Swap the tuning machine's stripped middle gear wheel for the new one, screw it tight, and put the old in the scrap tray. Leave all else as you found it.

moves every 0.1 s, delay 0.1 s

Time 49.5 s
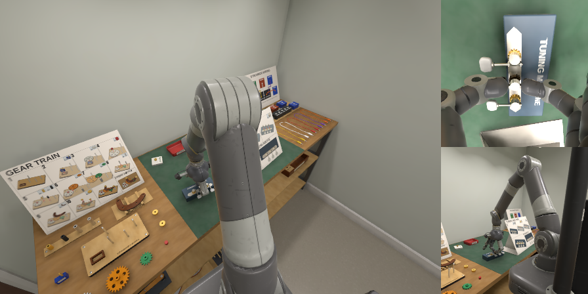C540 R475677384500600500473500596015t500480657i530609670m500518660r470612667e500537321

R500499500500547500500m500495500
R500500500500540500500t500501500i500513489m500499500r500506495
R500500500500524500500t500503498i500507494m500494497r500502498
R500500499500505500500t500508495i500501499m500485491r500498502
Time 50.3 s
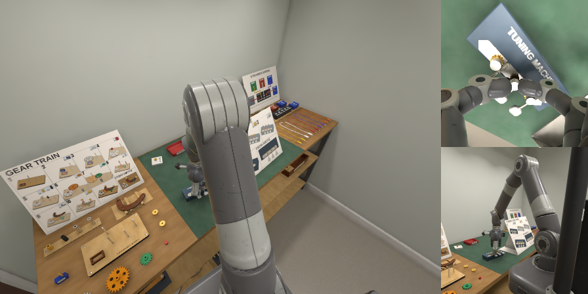C540 R475677384500600500498500600006t500485656i530610669m500514659r470615665e500537320

R500499499500446500500t500510495m500482490r500492505
R500500500500447500500t500508496i500502499m500485491r500492505e516501506
R500500500500447500500t500506497m500487493
R500500500500447500500t500504498i500502499m500491496r500497502
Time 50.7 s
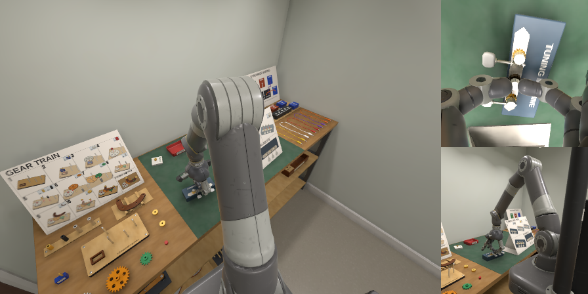C540 R475677384500600500425500566006t500485657i530606672m500514659r470606671e506537323

R500500500500452500500t500502499i500499500m500497498r500501500
R500500500500464500500t500499500i500498501m500501500r500503499
R500500500500499500500t500498500m500502500
R499500500500535500500t500497500m500503500r500501499
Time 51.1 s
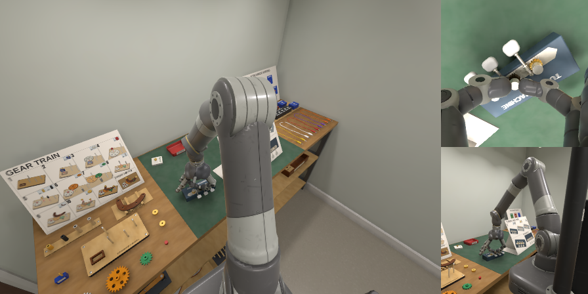C540 R475677384500600500401500512009t500483657i530602674m500516660r470608670e509537324

R499500500500550500500t500497500r500500499
R500500500500553500500t500497500i500506497
R501500500500554500500r500504497
R500500500500554500500i500513491r500510493
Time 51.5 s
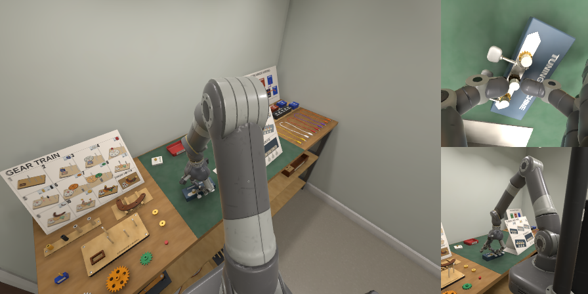C540 R475677384500600500436500577015t500480657i530604673m500518660r470602674e503537322

R500500500500553500500i500515489r500520486
R500500500500552500500t500504501i500517487m500496500r500521484
R500500500500548500500t500502500i500510491m500496499
R500500500500540500500t500508497i500501499m500488494r500505495
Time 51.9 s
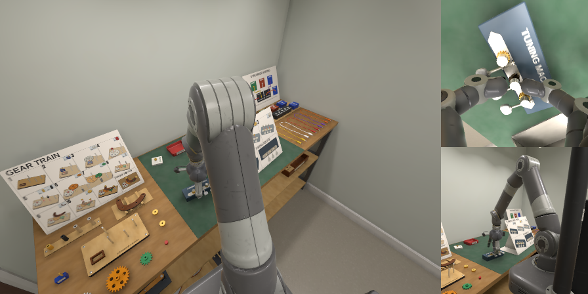C540 R475677384500600500513500599012t500481658i530621660m500517660r470618663e498537320

R500500499500524500500t500501500i500502498m500497499r500505496
R500500499500505500500t500506497i500498502m500488494r500502498
R500500499500479500500t500511493i500492506m500480487r500499501
R500500499500456500500t500513492i500492506m500477485r500494505
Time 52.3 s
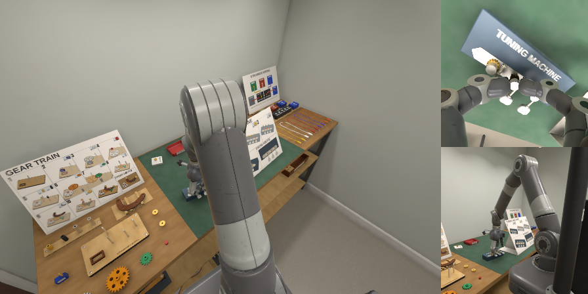C540 R475677384500600500536500593007t500484657i530621660m500514659r470619662e497537320

R500500499500446500500t500512494i500492506m500479488r500493505
R500500499500446500500t500510495i500492505m500481490r500493505
R500500499500447500500i500492505m500483491r500495504
R500500499500446500500t500508496i500492505m500485492r500493504
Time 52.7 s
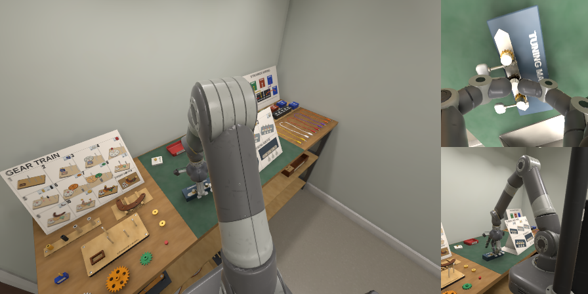C540 R474677384500600500458500591006t500484657i530610668m500514659r470611668e502537321

R500500499500446500500t500506497i500492505m500487493r500496503
R500500500500448500500t500504498i500495503m500490495r500499500
R500500500500453500500t500502499i500501499m500496498r500506496
R500500500500460500500t500499500i500505497m500501500r500506496
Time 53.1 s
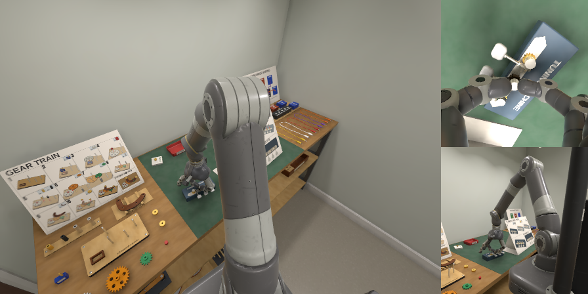C540 R474677384500600500405500531007t500484657i530602673m500514659r470605672e508537323

R500500500500477500500t500498500m500502500
R500500500500493500500t500497500m500503500
hold
Rt500498500
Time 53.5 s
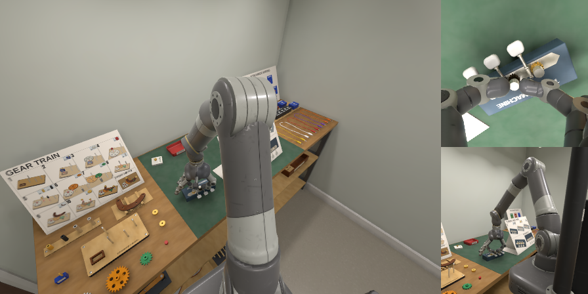C540 R475677384500600500400500502012t500481657i530607670m500517660r470609670e509537324

R500500501500504501500
R500501501501522504500i500509494m500501500r500507495
R500502500501542506500t500499501i500513491r500506496
R500501500501549504500i500513491m500501500r500511491
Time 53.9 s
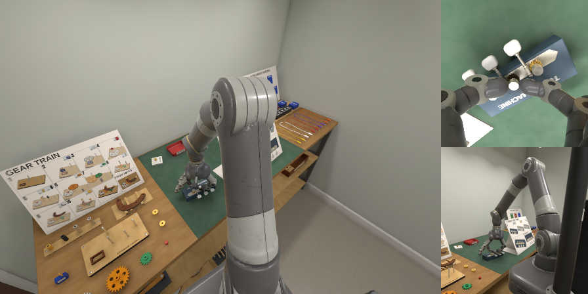C540 R474677384497600501404496526014t500480657i530612667m500518660r470612668e509536323

R500501500501549501500t500499501i500509493r500510492
R500500500500548500500i500505496r500508493
R500499500500548500500i500502498r500505495
R500500500500548500500r500503497
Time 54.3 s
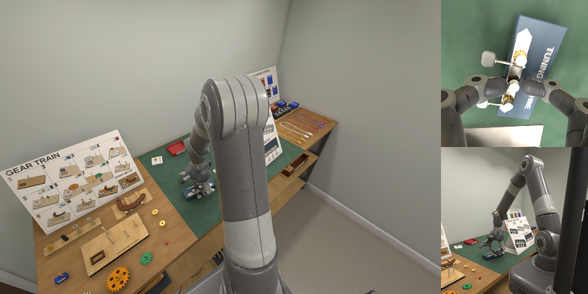C540 R475677384497600505448494586016t500479658i530623659m500519660r470622659e502535319

R500500500500548500500i500502498e487500496
R500500500500547499500t500505500m500495500
R501500500500544499500
R500500500501533500500t500501500m500499500
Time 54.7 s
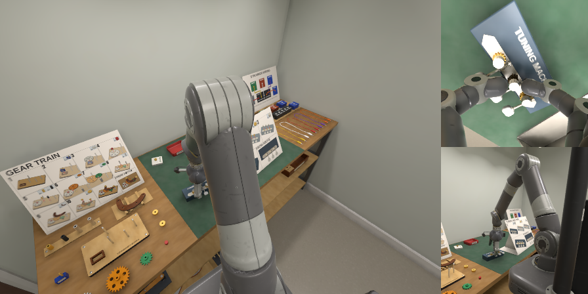C540 R475678384501600505520495598012t500481658i530622659m500517660r470624657e496536317

R500500500501517500500t500503498i500501499m500494497r500498502
R500500500500495500500t500509494i500498502m500485491r500494505
R499500500500470500500t500515491i500494505m500477485r500493506
R500499500500454500500t500513493i500492506m500480488r500492506
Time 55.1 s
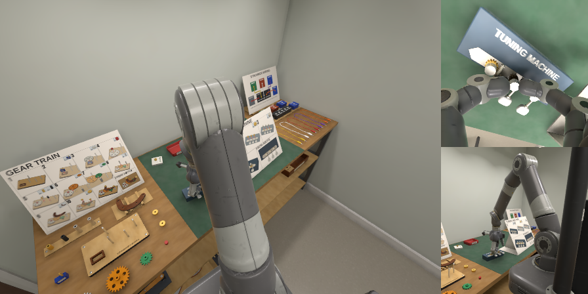C540 R475678384502600506530494595007t500483657i530620661m500514659r470621660e496536317

R500499500500450500500i500492506m500481490r500492506
R500500500500451500500t500511495i500494504m500483491r500492506
R500500500500452500500t500510495i500498501m500484491r500492505
R500500499500452500500t500508496m500486493r500492505
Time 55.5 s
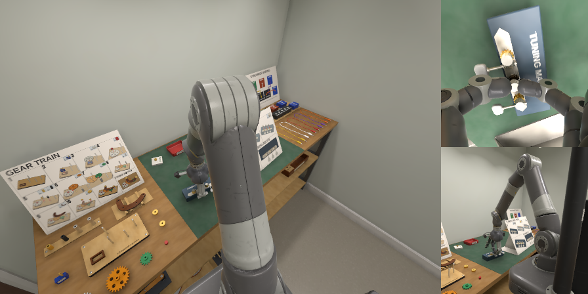C540 R475678384498600506456494590006t500484657i530607671m500514659r470612667e504535320

R500500500500452500500t500507497i500503498m500488494r500492505
R500500500499452500500t500506497m500490495r500492505
R499500499499454500500t500505497i500504497r500492504
R500500500500458500500m500491495r500494503
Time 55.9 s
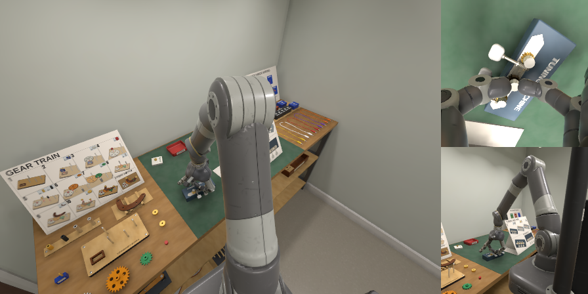C540 R474678384495600502407494536007t500484657i530605672m500514659r470602673e510537323

R500500500500472500500t500505498m500492496r500495502
Rr500496502
R500500499500499500500
hold
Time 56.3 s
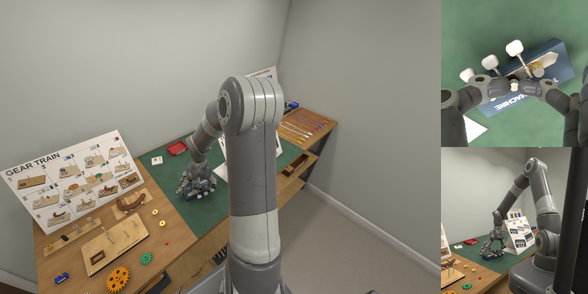C540 R474678384494600500400494503007t500483657i530602674m500514659r470595676e512537324

hold
R500499500500500500500m500493496
R500498500t500504498m500493497
R500496500m500494497
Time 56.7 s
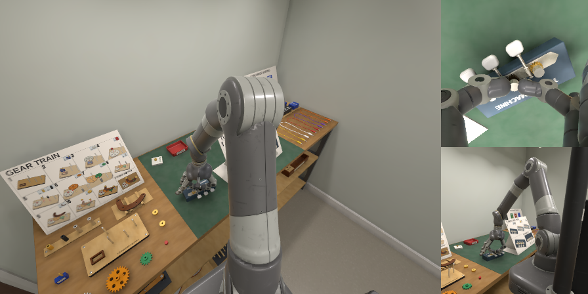C540 R474677384494600500400494503007t500483658i530602674m500514659r470594677e512537324

R500495500
R500496500
hold
hold
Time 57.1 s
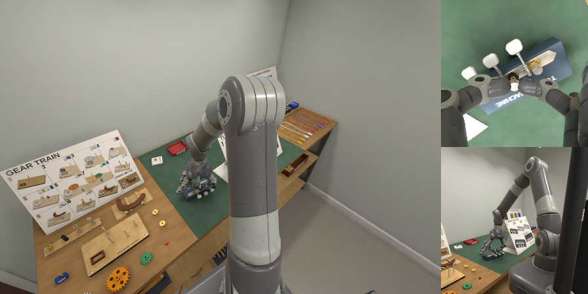C540 R474676384494600500400494503008t500483658i530602674m500514660r470594677e513536323

R501494501500502500500
R503488503500505501500
R507490507500511501500
R511496511500517501500
